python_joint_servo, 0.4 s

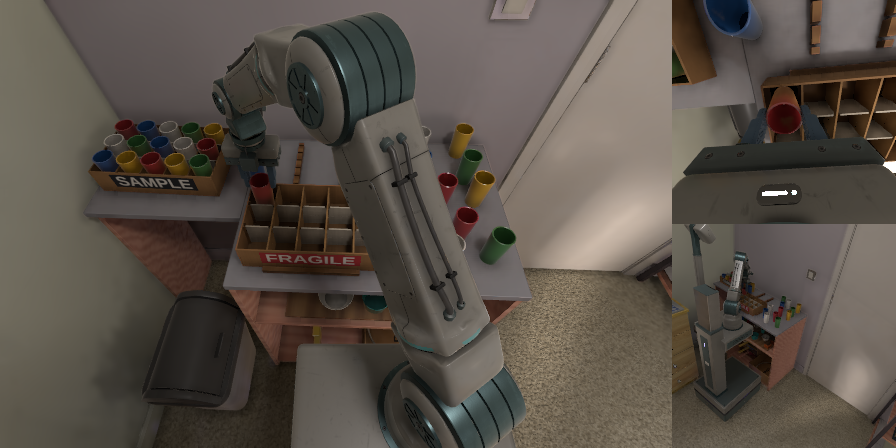R joints -31 37 5 89 -4 54 40, 525 326 116, 1 1 -100, -4 -100 -1, 47. Torso joints 483. Base. Head 0 54. Camera -4 150 685, 58 0 -81, 0 -100 0
arm.servo_j([-0.546, 0.651, 0.094, 1.546, -0.066, 0.940, 0.701])
arm.gripper.move(0.047)
torso.move(0.483)
base.move(0.000, 0.000, 0.000)
head.move(0.000, 0.950)

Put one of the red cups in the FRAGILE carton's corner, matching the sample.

arm.servo_j([-0.548, 0.687, 0.090, 1.565, -0.070, 0.883, 0.703])
arm.gripper.move(0.042)
